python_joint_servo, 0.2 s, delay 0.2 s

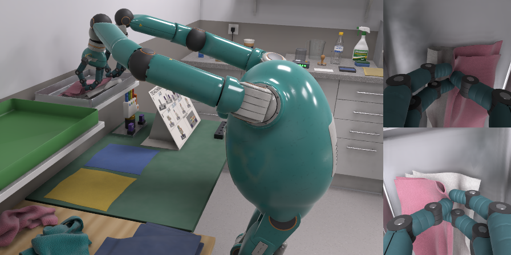R joints 114 31 -68 45 -96 93 37, 658 -79 375, 29 0 -96, -96 -2 -29, 0, tips 0 -2 142, 12 10 144, -12 -7 142. L joints 112 36 -69 52 -94 93 41, 649 105 371, 28 1 -96, 96 2 28, 0, tips 0 12 142, 12 -2 142, -12 3 145. Torso joints 469. Base. Camera -131 1350 776, 27 -89 -36, -95 -31 3
right.servo_j([1.986, 0.538, -1.184, 0.784, -1.671, 1.621, 0.646])
right.gripper.move(0.000)
right.move_thumb(0.000, -0.002, 0.142)
right.move_index(0.012, 0.010, 0.144)
right.move_middle(-0.012, -0.007, 0.142)
left.servo_j([1.963, 0.635, -1.208, 0.912, -1.637, 1.622, 0.722])
left.gripper.move(0.000)
left.move_thumb(0.000, 0.012, 0.142)
left.move_index(0.012, -0.002, 0.142)
left.move_middle(-0.012, 0.003, 0.145)
torso.move(0.469)
base.move(0.000, 0.000, 0.000)

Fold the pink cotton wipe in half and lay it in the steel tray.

right.servo_j([1.985, 0.533, -1.184, 0.776, -1.661, 1.639, 0.643])
right.move_thumb(0.000, 0.017, 0.129)
right.move_index(0.012, -0.008, 0.136)
right.move_middle(-0.012, -0.018, 0.135)
left.servo_j([1.962, 0.632, -1.205, 0.905, -1.623, 1.640, 0.719])
left.move_thumb(0.000, -0.007, 0.132)
left.move_index(0.012, 0.006, 0.137)
left.move_middle(-0.012, 0.021, 0.134)
